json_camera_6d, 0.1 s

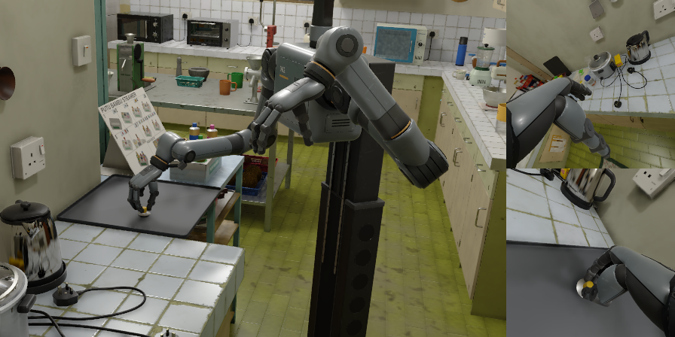R -352 125 1866, -6 94 33, -84 13 -53, 11, tips 17 30 123, 24 57 124, 6 57 125, -13 40 67. L 59 -53 1167, -5 94 33, 92 -8 38, 96, tips 17 13 122, 29 -106 123, 6 -107 125, -18 -107 121. Base. Camera 791, 5 -94 -33
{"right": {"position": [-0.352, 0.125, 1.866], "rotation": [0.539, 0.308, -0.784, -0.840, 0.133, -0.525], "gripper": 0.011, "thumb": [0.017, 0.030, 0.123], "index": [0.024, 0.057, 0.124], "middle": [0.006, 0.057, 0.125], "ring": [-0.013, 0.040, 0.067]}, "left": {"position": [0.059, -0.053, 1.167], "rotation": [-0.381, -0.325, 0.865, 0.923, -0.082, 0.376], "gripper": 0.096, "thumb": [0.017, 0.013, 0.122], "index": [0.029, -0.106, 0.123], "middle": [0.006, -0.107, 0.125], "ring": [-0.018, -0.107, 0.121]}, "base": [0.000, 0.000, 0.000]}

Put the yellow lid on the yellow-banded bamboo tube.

{"right": {"position": [-0.355, 0.110, 1.869], "rotation": [0.535, 0.308, -0.786, -0.843, 0.132, -0.522], "gripper": 0.000, "thumb": [0.018, 0.041, 0.121], "index": [0.024, 0.052, 0.123], "middle": [0.006, 0.054, 0.123], "ring": [-0.013, 0.040, 0.064]}, "left": {"position": [0.059, -0.054, 1.167], "rotation": [-0.381, -0.325, 0.865, 0.923, -0.082, 0.376], "gripper": 0.096, "thumb": [0.017, 0.013, 0.122], "index": [0.029, -0.106, 0.123], "middle": [0.006, -0.107, 0.125], "ring": [-0.018, -0.107, 0.121]}, "base": [0.000, 0.000, 0.000]}
